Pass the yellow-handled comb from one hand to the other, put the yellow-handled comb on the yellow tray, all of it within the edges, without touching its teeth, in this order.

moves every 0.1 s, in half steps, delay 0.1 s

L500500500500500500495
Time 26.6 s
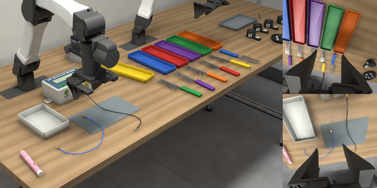C530 R459676546500600502570499572075 L569663696500600499569501572075

L506504493496500497500
L513510481492498493491
L526520466487496486500
L536528450481496478494
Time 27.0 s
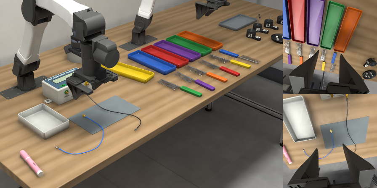C530 R459676546500600502570499572075 L571665694503600496569501573064

L548530438476496472500
L556528430472496469495
L561530427470496468500
L559534428470496468494
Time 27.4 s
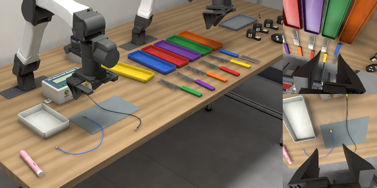C530 R459676546500600502570499572075 L582672683521596482567500574053

L555538433472496469500
L551544434472496469495
L546554439473498471500
L539562447476498476500
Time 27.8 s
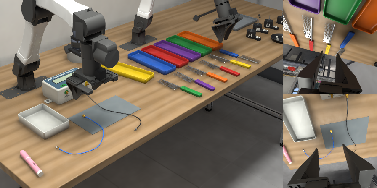C530 R459676546500600502570499572075 L594683669542583465564500577042

L533558456482498484500
L527552468492498493500
L515542480
hold
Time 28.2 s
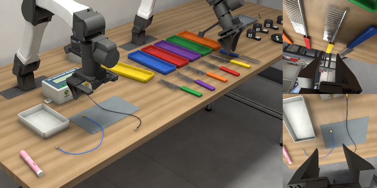C530 R459676546500600502570499572075 L600690663550576459563499577042

hold
hold
L499512498
hold
hold
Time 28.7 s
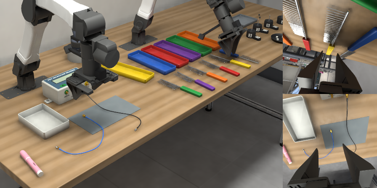C530 R459676546500600502570499572075 L600691663550577459563500577042

L501512497500500500500
L507518497499502498500
L514528496498504496500
L512538492496506495500
L507544492496506495500
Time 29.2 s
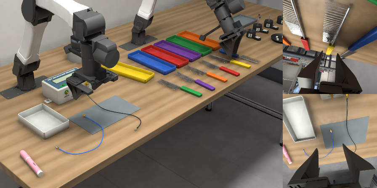C530 R459676546500600502570499572075 L602693662551575458564499577042

L505544496
L502538499
L500528500
hold
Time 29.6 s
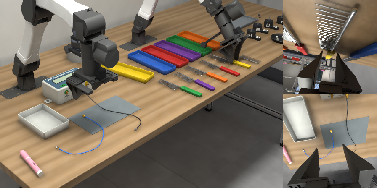C530 R459676546500600502570499572075 L604698661552573456565498576042

L498518501501502502460
L498518501501502502460
L496518502499502503464
hold
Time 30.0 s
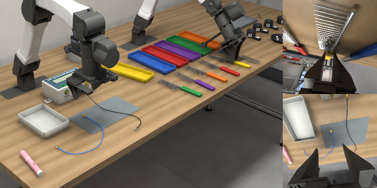C530 R459676546500600502570499572075 L604698661553573456565498576019

hold
hold
R507498510500494496496 L498488496498502501500
R514496520500486491492 L500454496499502498500
R521492532498478486500 L505420496498510496500
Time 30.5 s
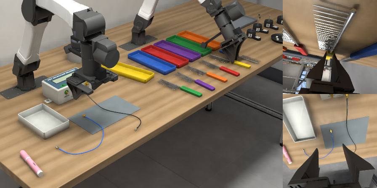C530 R459676546500600502569498572071 L604698661553573456566498575019

R529488544498472481496 L510390493497518493500
R536484554498466477500 L501378479495530489500
R538484557498464477495 L483386473495538489500
R536486558498464477500 L454414473497540493500
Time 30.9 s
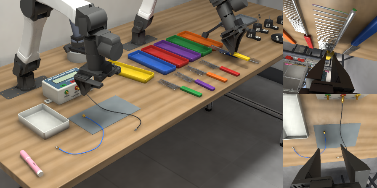C530 R465675555511599503553491584058 L602683659545574450576498565019

R536490558500464476496 L430442473498542496500
R538490557500464476500 L413464465498544496500
R540490558498464477496 L410478463496544497500
R539488559498462477500 L408490468497544499500
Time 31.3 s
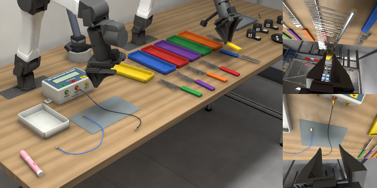C530 R472674566523597507531486594050 L589674654531573439590496542019

R537488560500462476496 L412492472500542500500
R536488558500464476500 L410490473499542498500
R536488558500464476496 L410488472497542499500
R536486558500462476500 L409490474497544499500
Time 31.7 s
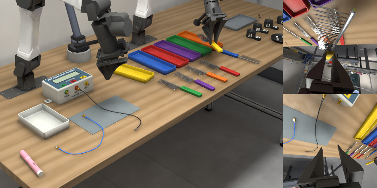C530 R478673576533594513508483598046 L575674649516573434598496520019

R536486558500462476500 L407492475499544498500
R536486558500464476500 L405492476499542498500
R537486560500464476500 L405490476498542501500
R536484563500464476500 L408490477498544501500
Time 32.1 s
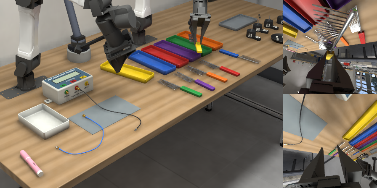C530 R486671588542588523480484597042 L556673643496573432599495489019

R536486563500462476500 L408492477497544499500
R533490562501462478500 L410488473497542499500
R533492562501462478500 L411484471496542497500
R538490562501464478500 L414488472499542498500
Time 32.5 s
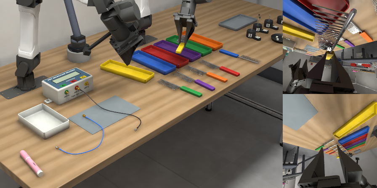C530 R492669598546582533458488590042 L542672638480573435593494465019

R541490560501464478500 L416490471498544501500
R540490558500464480500 L420488471498542501500
R541490554500468480500 L427490470498538501500
R535490543501474482500 L439494478500530500500
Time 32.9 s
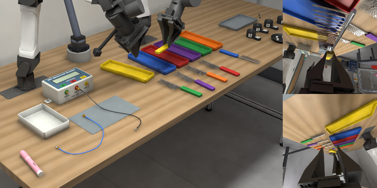C530 R499667610548576545435496576042 L524671633462574444578494438019

R528490531500480487500 L456496485501522502500
R520492519500488491500 L474496492
L486494493499508503500
hold
